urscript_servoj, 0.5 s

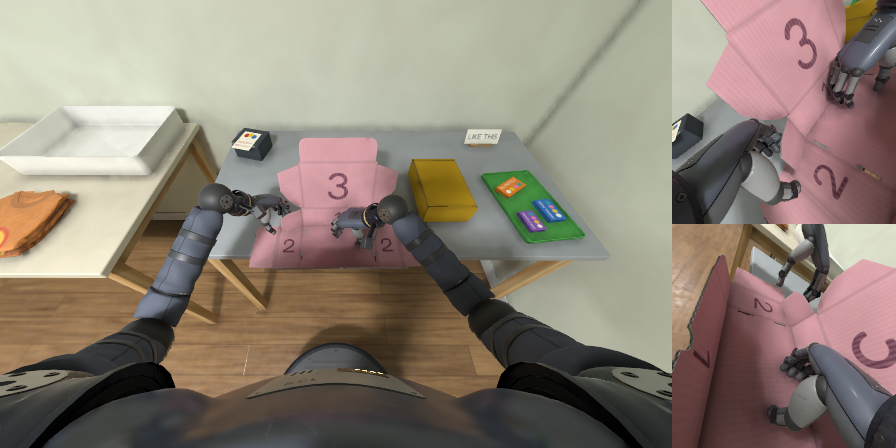R joints 24 19 -37 96 44 -70 -23, 497 -36 777, 1 1 -100, 49 87 1, 52, tips 14 13 124, 21 81 125, 4 80 125, -13 81 122, -28 83 109. L joints 18 26 -16 102 45 -75 -3, 527 177 820, -9 -17 -98, -88 47 0, 52, tips 15 -14 125, 20 -81 125, 4 -80 125, -13 -81 121, -27 -83 109. Torso joints 691. Base. Head 0 55. Camera 120 1 1392, 58 0 -82, 0 -100 0
servoj([0.4271, 0.3257, -0.6508, 1.6816, 0.7687, -1.2147, -0.4024]) # right
rq_move(116) # right
set_thumb([0.014, 0.013, 0.124]) # right
set_index([0.021, 0.081, 0.125]) # right
set_middle([0.004, 0.080, 0.125]) # right
set_ring([-0.013, 0.081, 0.122]) # right
set_little([-0.028, 0.083, 0.109]) # right
servoj([0.3100, 0.4553, -0.2720, 1.7796, 0.7883, -1.3061, -0.0551]) # left
rq_move(117) # left
set_thumb([0.015, -0.014, 0.125]) # left
set_index([0.020, -0.081, 0.125]) # left
set_middle([0.004, -0.080, 0.125]) # left
set_ring([-0.013, -0.081, 0.121]) # left
set_little([-0.027, -0.083, 0.109]) # left
set_torso([0.691])
set_base([0.000, 0.000, 0.0000])
set_head([-0.0001, 0.9600])

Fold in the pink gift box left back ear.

servoj([0.4174, 0.3258, -0.6544, 1.6599, 0.7684, -1.1962, -0.4180]) # right
rq_move(126) # right
set_thumb([0.015, 0.017, 0.124]) # right
set_index([0.021, 0.080, 0.125]) # right
set_little([-0.027, 0.083, 0.109]) # right
servoj([0.2833, 0.2713, -0.4496, 1.9471, 0.2907, -1.4195, 0.3018]) # left
set_index([0.022, -0.080, 0.125]) # left
set_little([-0.027, -0.084, 0.109]) # left
set_base([0.000, 0.000, 0.0001])
